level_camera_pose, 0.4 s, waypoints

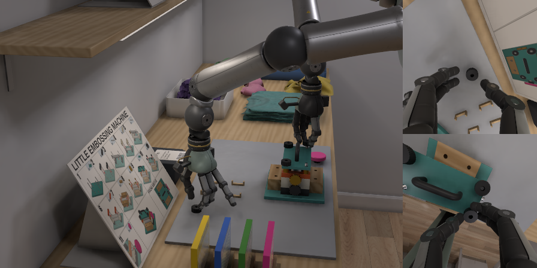R 317 624 1603, 1 100 0, -28 0 96, 22, tips 0 -19 144, 23 10 144, 0 21 147, -23 84 143. L -11 714 1403, -1 100 0, -72 0 69, 40, tips 0 29 145, 23 -28 147, 0 -28 147, -23 -103 129. Base. Camera 765, 0 35 94, 100 1 0
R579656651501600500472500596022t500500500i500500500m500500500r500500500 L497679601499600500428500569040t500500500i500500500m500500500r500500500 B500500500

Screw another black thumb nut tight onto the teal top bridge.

R579658651501600500472500596008t500509497m500485495r500505496 L497679601499600500428500569039
